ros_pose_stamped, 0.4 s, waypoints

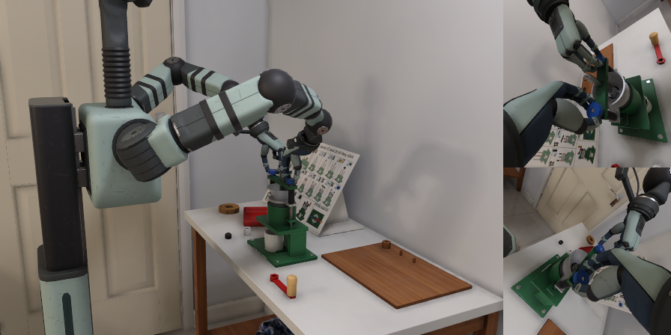R 513 -44 245, -2 0 -100, -9 100 0, 22, tips 13 23 104, 20 56 105, 5 58 105, -8 34 50. L 514 74 245, 0 0 -100, -66 75 0, 22, tips 12 -21 104, 20 -56 105, 5 -55 105, -8 -34 51. Base. Camera -131 -1227 609, 39 89 -24, 92 -40 0
right_pose: {position: {x: 0.5133, y: -0.0436, z: 0.2446}, orientation: {x: 0.044, y: -0.999, z: 0.000, w: 0.009}}
right_gripper: {position: 0.0219}
right_thumb: {thumb_x: 0.0135, thumb_y: 0.0225, thumb_z: 0.1039}
right_index: {index_x: 0.0201, index_y: 0.0563, index_z: 0.1051}
right_middle: {middle_x: 0.0054, middle_y: 0.0576, middle_z: 0.1051}
right_ring: {ring_x: -0.0083, ring_y: 0.0338, ring_z: 0.0501}
left_pose: {position: {x: 0.5141, y: 0.0742, z: 0.2453}, orientation: {x: -0.352, y: 0.936, z: 0.000, w: 0.002}}
left_gripper: {position: 0.0216}
left_thumb: {thumb_x: 0.0120, thumb_y: -0.0214, thumb_z: 0.1040}
left_index: {index_x: 0.0199, index_y: -0.0563, index_z: 0.1054}
left_middle: {middle_x: 0.0053, middle_y: -0.0549, middle_z: 0.1050}
left_ring: {ring_x: -0.0080, ring_y: -0.0338, ring_z: 0.0511}
base: {forward: 0.0000, left: 0.0000, turn_left: 0.000}

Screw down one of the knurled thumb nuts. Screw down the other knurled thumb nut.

right_pose: {position: {x: 0.5138, y: -0.0445, z: 0.2455}, orientation: {x: -0.379, y: -0.926, z: 0.000, w: 0.007}}
right_gripper: {position: 0.0076}
right_thumb: {thumb_x: 0.0140, thumb_y: 0.0344, thumb_z: 0.1008}
right_index: {index_x: 0.0197, index_y: 0.0515, index_z: 0.1038}
right_middle: {middle_x: 0.0051, middle_y: 0.0501, middle_z: 0.1029}
right_ring: {ring_x: -0.0083, ring_y: 0.0348, ring_z: 0.0475}
left_pose: {position: {x: 0.5128, y: 0.0739, z: 0.2456}, orientation: {x: 0.064, y: 0.998, z: -0.002, w: 0.003}}
left_gripper: {position: 0.0070}
left_thumb: {thumb_x: 0.0129, thumb_y: -0.0344, thumb_z: 0.1010}
left_index: {index_x: 0.0191, index_y: -0.0488, index_z: 0.1036}
left_middle: {middle_x: 0.0053, middle_y: -0.0499, middle_z: 0.1034}
left_ring: {ring_x: -0.0080, ring_y: -0.0348, ring_z: 0.0479}
base: {forward: 0.0003, left: 0.0000, turn_left: 0.000}
